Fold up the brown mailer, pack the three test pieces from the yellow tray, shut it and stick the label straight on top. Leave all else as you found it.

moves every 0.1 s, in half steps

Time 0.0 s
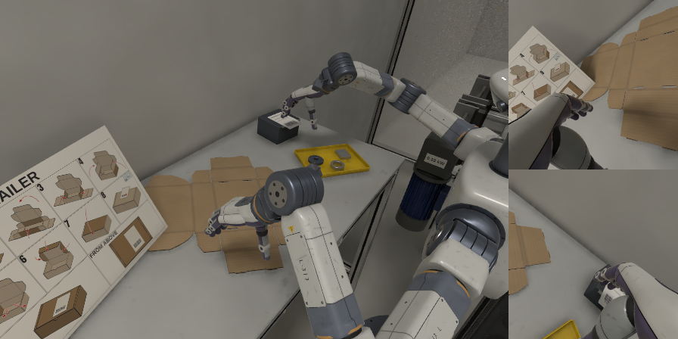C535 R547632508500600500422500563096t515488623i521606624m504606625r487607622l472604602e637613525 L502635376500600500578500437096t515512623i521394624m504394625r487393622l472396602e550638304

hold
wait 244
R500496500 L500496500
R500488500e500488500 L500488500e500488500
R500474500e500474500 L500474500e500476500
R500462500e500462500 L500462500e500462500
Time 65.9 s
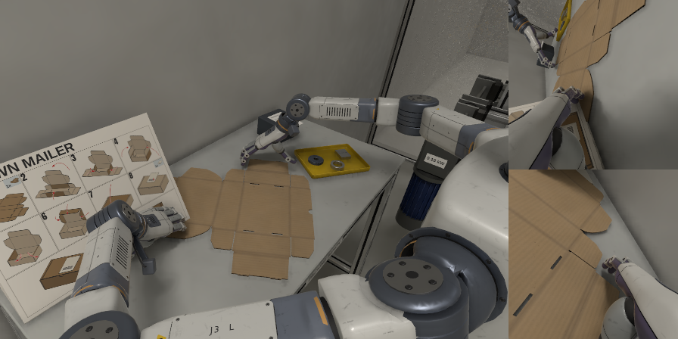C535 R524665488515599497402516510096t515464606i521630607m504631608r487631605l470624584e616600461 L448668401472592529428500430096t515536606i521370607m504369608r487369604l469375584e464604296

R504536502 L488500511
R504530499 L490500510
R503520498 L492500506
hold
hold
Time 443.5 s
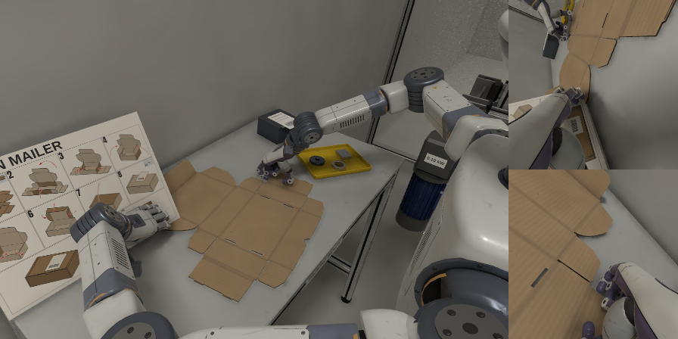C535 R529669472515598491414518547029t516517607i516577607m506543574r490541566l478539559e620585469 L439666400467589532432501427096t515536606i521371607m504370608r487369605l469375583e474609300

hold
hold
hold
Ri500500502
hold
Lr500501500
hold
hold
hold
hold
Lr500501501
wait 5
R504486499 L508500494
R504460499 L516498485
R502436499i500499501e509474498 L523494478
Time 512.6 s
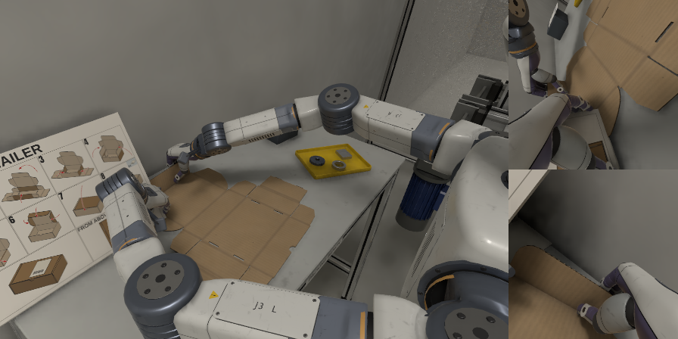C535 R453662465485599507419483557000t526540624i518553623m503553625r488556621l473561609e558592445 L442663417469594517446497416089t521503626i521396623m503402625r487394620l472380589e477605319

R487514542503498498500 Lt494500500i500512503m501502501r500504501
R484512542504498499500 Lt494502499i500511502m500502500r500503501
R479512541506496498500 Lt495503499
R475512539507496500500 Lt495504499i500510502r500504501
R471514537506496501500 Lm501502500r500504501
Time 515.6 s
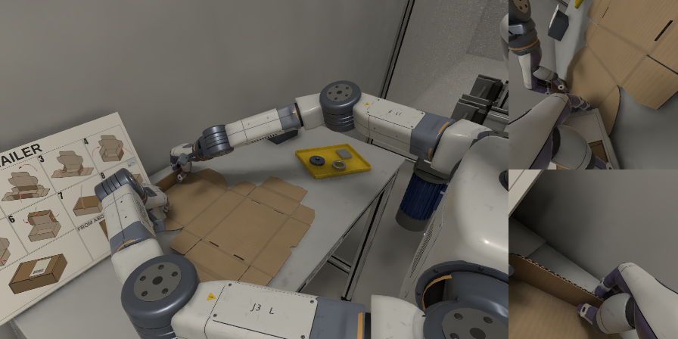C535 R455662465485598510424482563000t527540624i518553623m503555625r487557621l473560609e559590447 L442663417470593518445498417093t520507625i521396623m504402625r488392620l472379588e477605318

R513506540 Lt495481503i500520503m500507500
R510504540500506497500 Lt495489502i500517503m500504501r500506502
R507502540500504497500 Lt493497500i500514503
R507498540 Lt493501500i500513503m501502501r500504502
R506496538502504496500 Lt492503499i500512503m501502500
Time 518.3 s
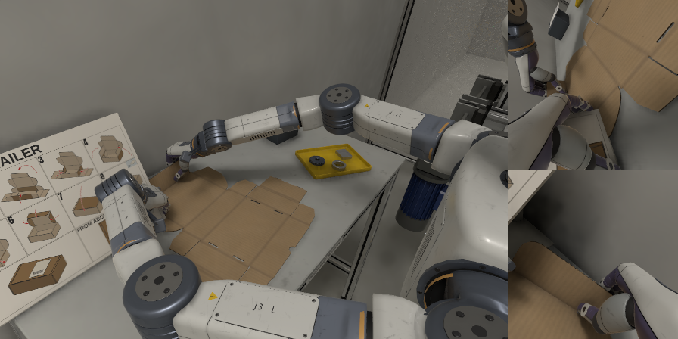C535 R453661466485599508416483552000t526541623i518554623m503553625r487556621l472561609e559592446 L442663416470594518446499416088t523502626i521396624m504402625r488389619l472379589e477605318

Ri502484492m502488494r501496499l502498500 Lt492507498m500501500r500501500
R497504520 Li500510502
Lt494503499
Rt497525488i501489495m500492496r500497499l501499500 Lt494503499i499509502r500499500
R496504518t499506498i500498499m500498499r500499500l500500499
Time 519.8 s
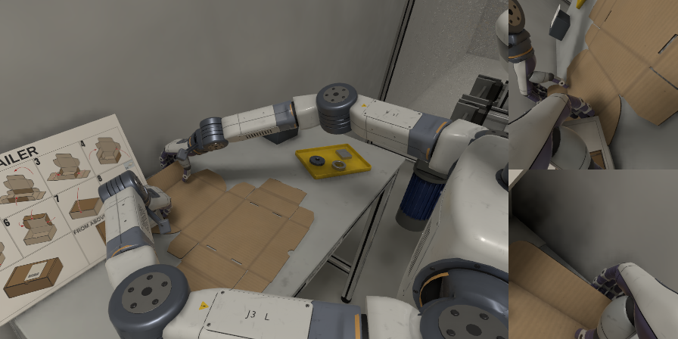C535 R451659467486599510417483553057t515510625i521582625m504582626r488582621l472584609e558591445 L445661414470594517447499415093t515509624i521403626m504399626r488392620l472383592e475604313

R497468500e501478502 L519480488
R498482501t501502500 L511490492i500495500
Li500497500m501500500
Lm500501500
hold
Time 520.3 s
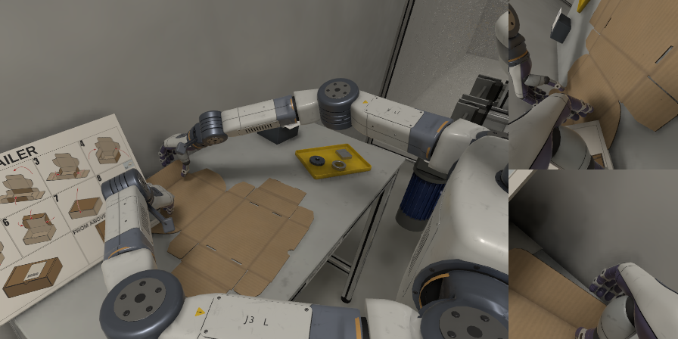C535 R451656468486599510417483553055t515512625i521582626m504582626r488582621l472584609e558588445 L447659413470594517447499415096t515510624i521397625m504396625r488395621l472397603e474602310

R502500499
hold
hold
hold
R500486493 L512490496502500499500
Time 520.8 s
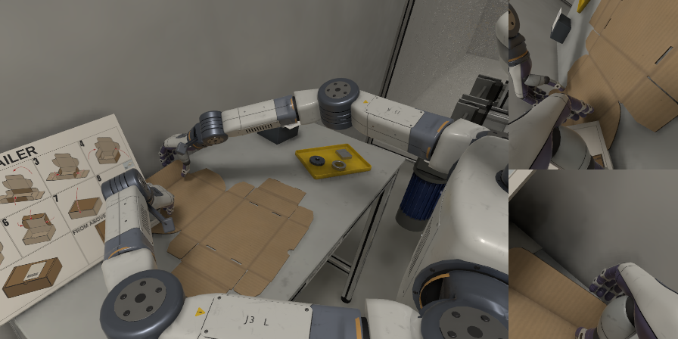C535 R451656467486599510417483553055t515512625i521582626m504582626r488582621l472584609e558588445 L447659413471594517447499415096t515510624i521398625m504396625r488395621l472397603e474602310

R500472487498498501500 L524480492503502498500
R499464488e506474505 L526474488
R499466496e501478502 L520478487
R497466500e500478500 L511488492
R498472501500500500500
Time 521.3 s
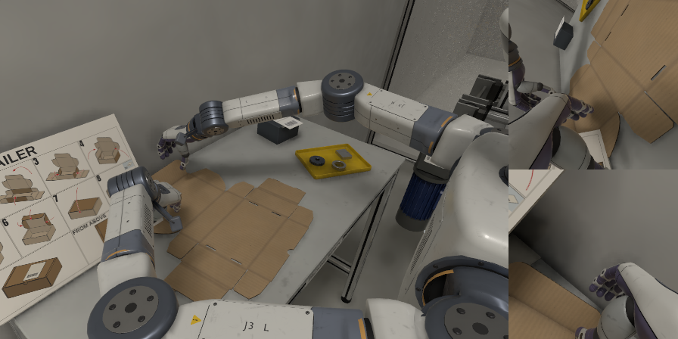C535 R451647466486599509417483553055t515512625i521582626m504582626r488582621l472584609e559583446 L452655410472594519446501416096t515510624i521398625m504396625r488395621l472397603e473600305

R498482501
hold
R500498500
hold
hold
hold
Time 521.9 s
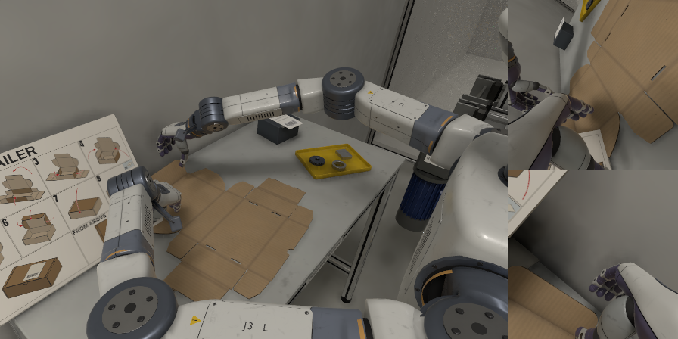C535 R451646466486599509417483552055t515512625i521582626m504582626r488582621l472584609e559582447 L452655410472594519446501416096t515510624i521398625m504396625r488395621l472397603e473600305

hold
R503498500 L502498499
hold
L502498499
hold
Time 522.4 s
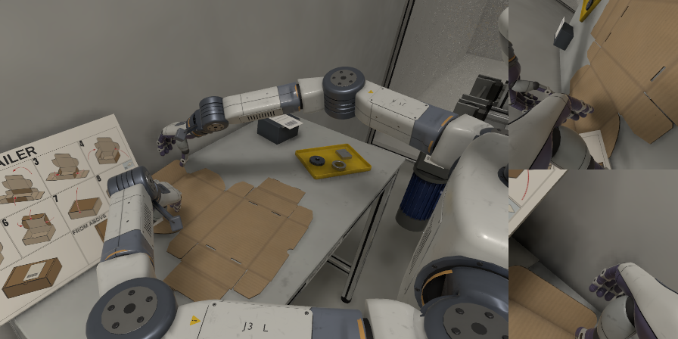C535 R451645466486599509417483553055t515512625i521582626m504582626r488582621l472584609e559582447 L452655410472594519446501416096t515510624i521398625m504396625r488395621l472397603e472599305

hold
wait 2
Li499498499m500502500
Lt500501500i498498499m500517498r499511501l501503501
Li496497499m501547482r500541494l502524507
Lt500501499i495496498m502555459r501558471l506553495
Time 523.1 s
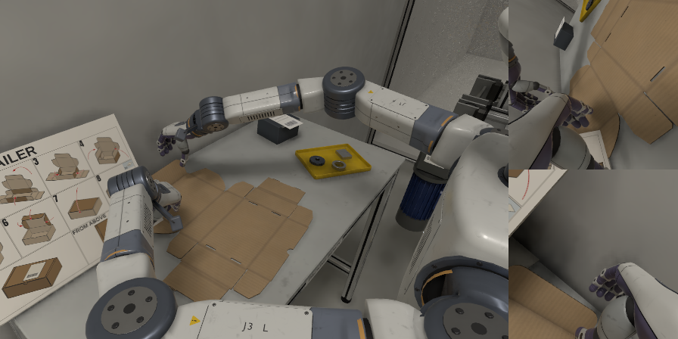C535 R451646466486599509417483552055t515512625i521582626m504582626r488582621l472584609e559582447 L452655410472594519446501416082t515511623i518398625m504431616r488424620l473412608e472599305

Lt500501500i496496498m502538454r503549447l507559468
Lr502523453l504536452
Lr500505475l501510466
Lm500500496r500500494l500499485
Rt500499500i500501500m500501500r500502500l500501500 Lt500499500i500501500m500500498r500500498l501500496
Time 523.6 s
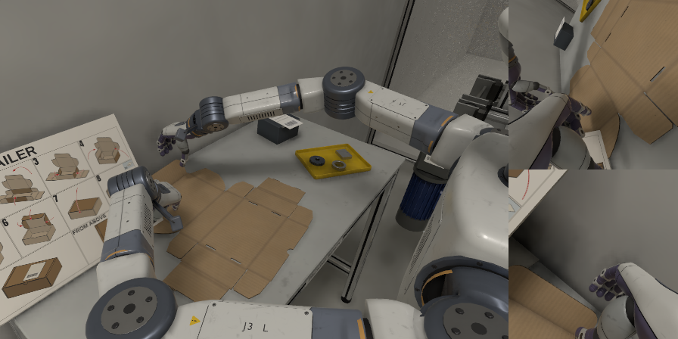C535 R451646466486599509417483552055t515512625i521582626m504582626r488582621l472584609e559582447 L452655410472594519446501416069t515512623i515399625m506456575r490460567l478461562e472599305

R515504494499490498500t500487500i500513500m500513500r500514500l501508499 L513500498500490497500t500488501i500511500l501500497
R540508483499474496500t500476498i500525498m500525499r500525500l500517495 L538498494504476495500t500484500
R559510478500464493500t500470494i500532492m500532493r500528494l499528485 L557496489505468494500t500486497l500500499
R565510476498460491500t500471489i500535481m500531486r500535482l497530478 L566496488504464492500t500489491i500509488
R564512475497458492500t499475485e556490538 L564496489506464491500t501488484i501512482
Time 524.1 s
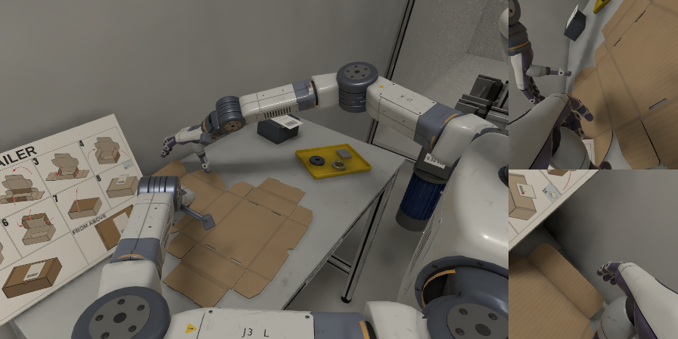C535 R463648461489599506406488531096t515476617i521622614m504620616r488622611l471618591e569580455 L463654408472595515467505406040t515491618i515417619m506456574r490460566l479461560e471596299

R561514474497458492500t499484487m500512491e555494533 L563498490506464491500t501492487i501510484
R561514474498458491500t500492492m500508494l499505495 L563500490506462491500t500495492i500502493
R562514473497458490500t501497496 L562498489506462491500t499497499i499501501l500500499
R562514473497460490500 L563496490506462491500t500491498i501507498m500500497r500500498l500500498
R564514475497460492500 L563496490506462491500t500498500i501504498m500500499r500500499l500500499
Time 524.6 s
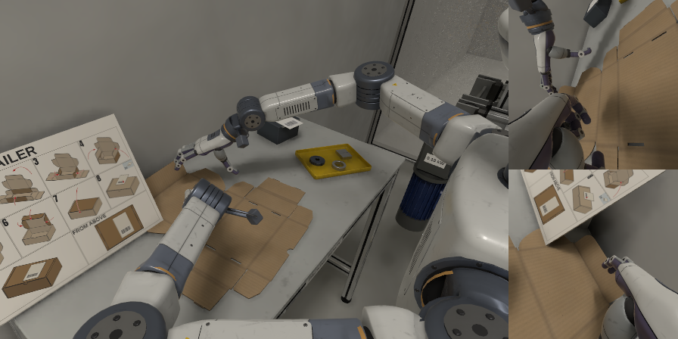C535 R478651454495600501400495496096t515464606i521630607m504630608r488631604l469624585e582581462 L479653405475596512498511401024t516480607i516426608m506456573r490460565l478461559e471598295

R559514475497460492500 L561498491504462492500t500494498i501508496m500500498r500500498l501499498e506526511
R554514479498460494500 L560498490505464494500t500504500i499496501m500500502r500500501l501500501
R547512479499462496500 L563500490507464492500
R541512481500464497500 L560508490506464491500t500504500
R537510482499464498500 L560512490506464491500
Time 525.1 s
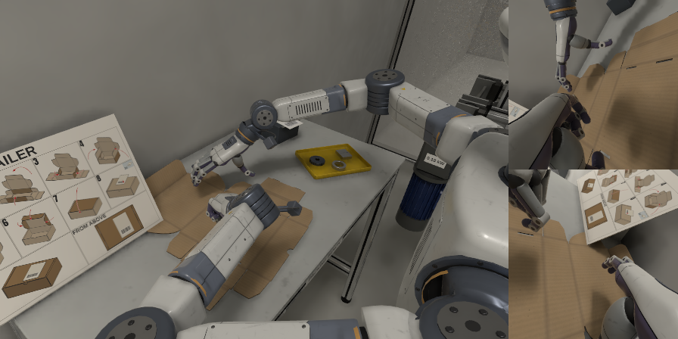C535 R491654449498600500407498463096t516464606i521630607m504630608r488631604l470624585e592587466 L495654402479597509530515406028t516483607i516424608m506456574r490460566l479461559e473607299

R536510485499466498500 L560514490504462492500
R536510485499466498500 L563514490504462492500e518538544
R538510484500464500500 L563514490504464492500e523536550
R537510482500464500500 L562514489505464494500e526538551
R535510483500466500500e510506503 L562514489505464494500
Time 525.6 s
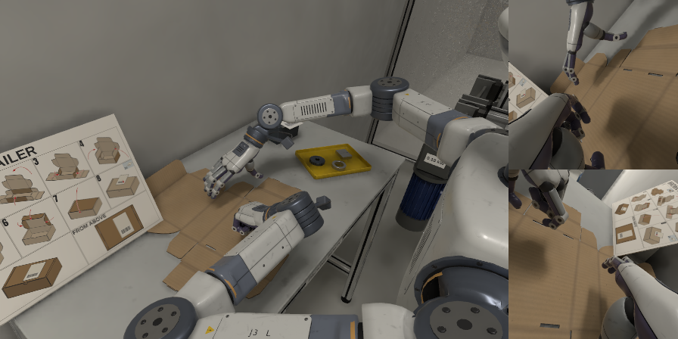C535 R500657445498600499422498437096t516464606i521630607m504630608r488631604l470624585e596591467 L510657400483598508560517421028t516483607i516423608m506456574r490460566l479461560e479617310

R536510485499466498500 L562516489504464492500
R536508485499466498500 L562516489504464492500
R537510482499466498500 L562514489504464492500
R535510483500466500500 L562514489504464492500
R528512487500474500500 L547510492504472495500e542530539
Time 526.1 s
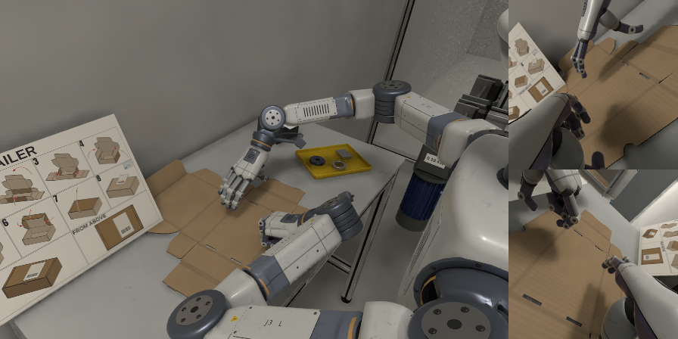C535 R509659441499600499444498417096t516464606i521630607m504630608r488631604l470624585e599594467 L525661397488599508582514444028t516483607i516423608m506456574r490460566l479461560e489629322

R514516495500486500500 L525506496500486497500
R503518498
R499520498
R499520498
R500520500
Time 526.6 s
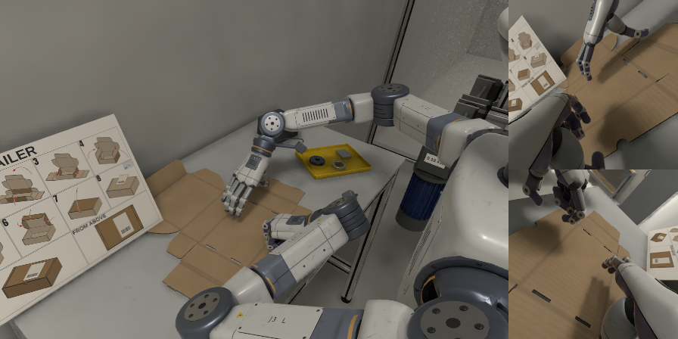C535 R510664440499600499447498415096t516464606i521630607m504630608r488631604l470624585e599596467 L527661396488599507584514447028t516483607i516423608m506456574r490460566l479461560e492630325

R501518502
R501518502
R498520501
R499520498
R499518498502500499500
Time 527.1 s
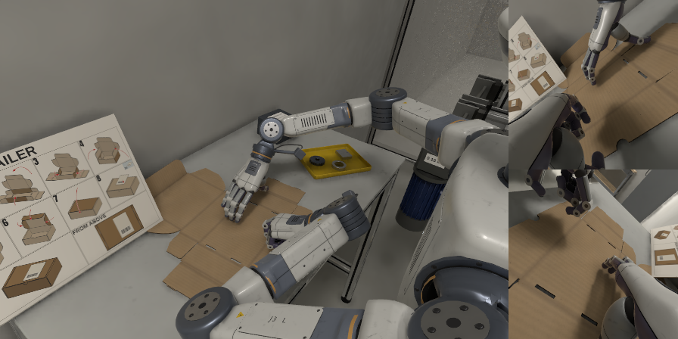C535 R510668440499600499447498415096t516464606i521630607m504630608r488631604l470624585e598598466 L527661396488599507584514447028t516483607i516423608m506456574r490460566l479461560e492630325

R500520500505500496500
R500522500506500495500
R500522500506500495500
R502528499508500494500
R502536499510500493500m500498503e482498496
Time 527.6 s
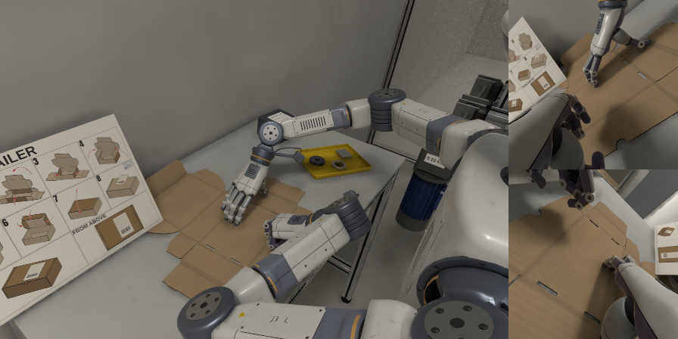C535 R510671441500600501447501415096t516464606i521631606m505633604r488631604l470624585e597599466 L528661396488599507584514447028t516483607i516423608m506456574r490460566l479461560e492630325

R502536499511500492500i500499501
R500536497m499496505
Ri500497502m498495507
Ri499497502
Rt499501501i499497502m498495508
Ri499497502m498494508
Rm497494508
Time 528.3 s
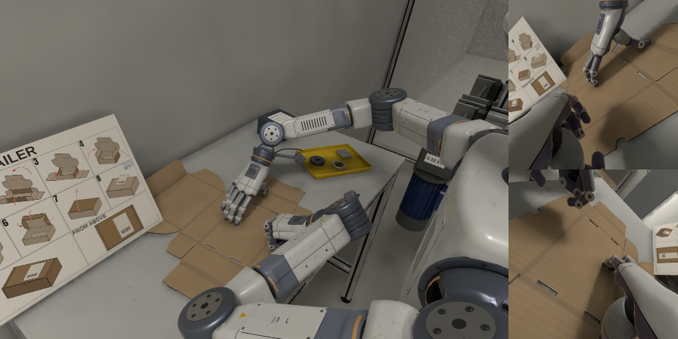C535 R509671441498600501447500415096t515463606i521630606m505632605r488631604l469624584e597599466 L528661396488599507584514447028t516483607i516423608m506456574r490460566l479461560e492630325

Ri499497502m497493508 L492502503
Rm497493508 L488502504
Ri499497502m497493508 L488504504
Rm497492509
Ri499498502m496492509
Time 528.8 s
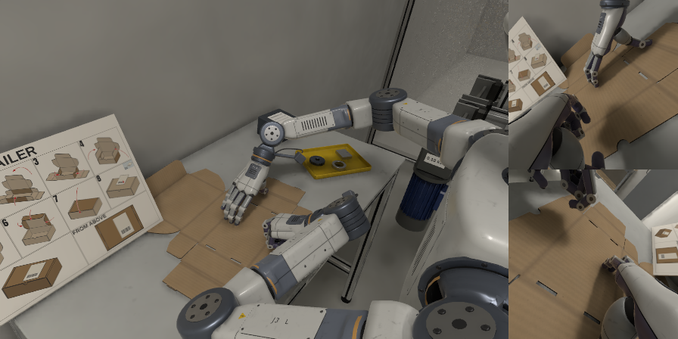C535 R509670441497600501447499415096t515463606i521629607m505632607r488631604l469624584e597599466 L527661396488599507584514447028t516483607i516423608m506456574r490460566l479461560e492630325

Rt499501502
R502538499m496491509
L495512504
Ri500499501m496490508 L498532504500498500500
L498542504
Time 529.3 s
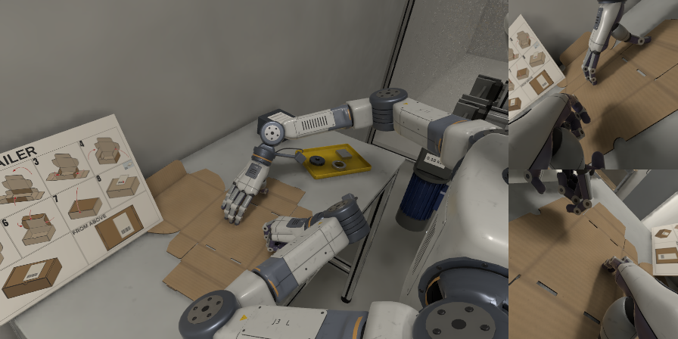C535 R510670441497600501447499415096t515463607i520629608m505632608r488631604l469624584e597599466 L527665396488599507584514448028t516483607i516423608m506456574r490460566l479461560e492631324

Rt498501500 L497540502
Ri501499500m496489508 L492528503
L489516506
Rm496489508 L484506509
Ri501500500 L482504509
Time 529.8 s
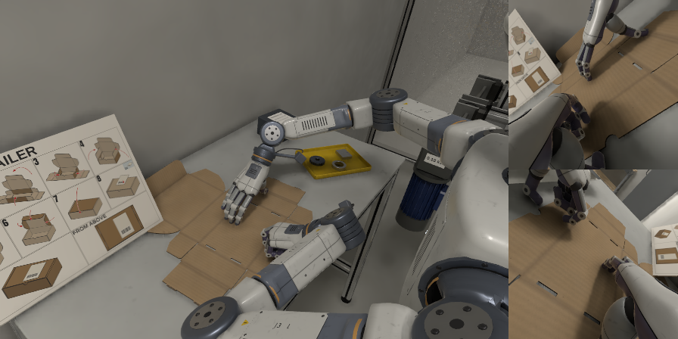C535 R510670440497600500447499415096t515463606i521629608m504632608r488631604l469624584e597599466 L526669397488599507584514448028t516483607i516423608m506456574r490460566l479461560e493634323

Rm496488508 L483502508
L489502506
Rt499502501i500501499
Rm496488508
hold
Rt500502502m496488508
Rm496487508 L492502503t501499499
L491502504
Rm496487509
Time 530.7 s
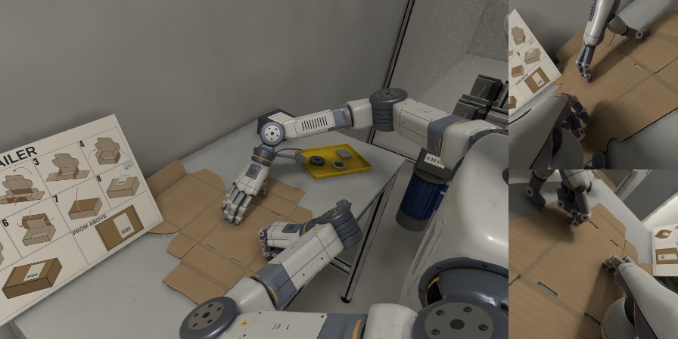C535 R509670440497600501447499415096t515463606i521630607m504631607r488631604l469624584e597599466 L525669398488599507584514448029t516484607i516423608m506456574r490460566l479461560e493633323

L490504507
Rt500502502m497487509
hold
hold
L488504507
Rm497486510 L484506509e494492499
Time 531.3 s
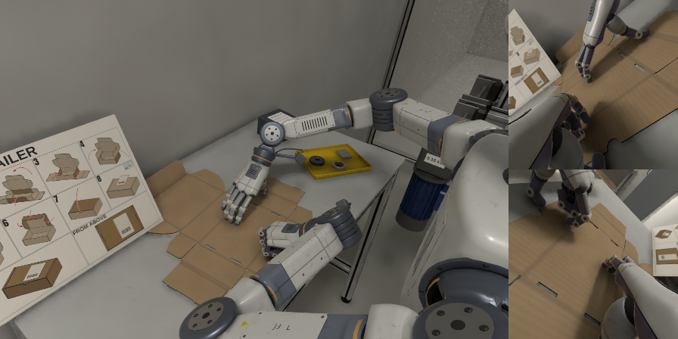C535 R510670440497600501447499415096t515463606i521630607m503631607r488631604l469624584e597599466 L525669398488599507584514447029t516484607i516423608m506456574r490460566l479461560e493633322

Rt501502502 L484506509
Rm498486510
Lt501497498
Rt502502502m499486510
Lt501496498
Rm500485510 L488502507501498502500
Rt503502502 L488498507504498505500
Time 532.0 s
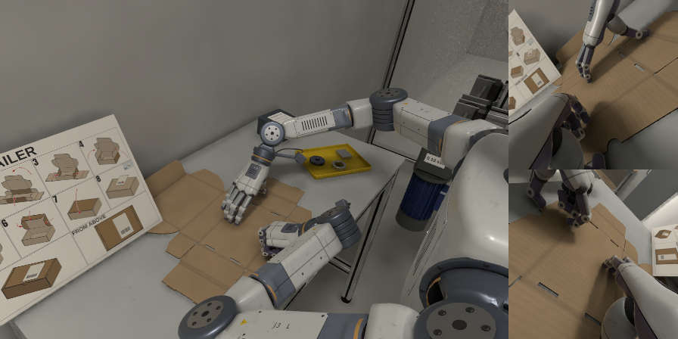C535 R509670440497600501447499415096t514464606i521630607m503631608r488631604l469624584e597599466 L525669398487599508584515448029t516484607i516423608m506456574r490460566l479461560e492632323

L488490507507498510500
L487484510509500516500
L487480510510500517500t501496497
Rm500485509 L486478511512498519500
Rt503502501 L483474510514498522500
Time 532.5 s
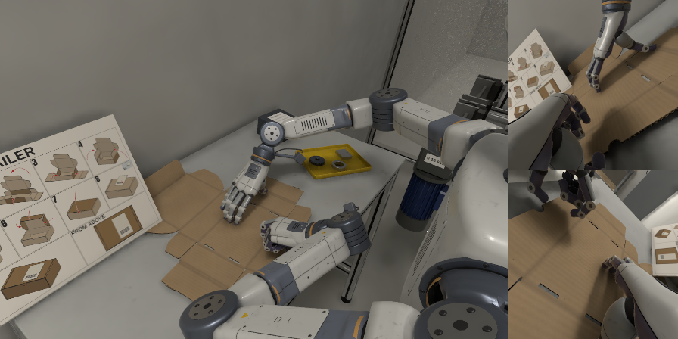C535 R509670440497600501447499415096t515464606i521630607m502631608r488631604l469624584e597599466 L524664399474595517581531450027t517482606i516423608m506456574r490460566l479461560e492631324

Rm502484509 L480468513518498527500t500496497e494478519
L481470512515500524500t499502501e492474519
L473470518509500516500
L463478521
L453486518t500502501
